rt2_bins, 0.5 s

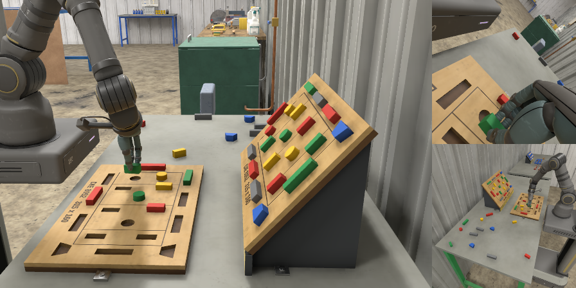R 332 -73 71, 0 1 -100, 1 100 1, 10, tips 13 27 104, 17 50 105, 3 49 106. Base. Camera 564 -933 433, -4 94 -34, 100 4 -1

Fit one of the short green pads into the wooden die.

0 122 121 114 128 128 128 255 128 128 128 128 128 128 128 128 128 128 128 128
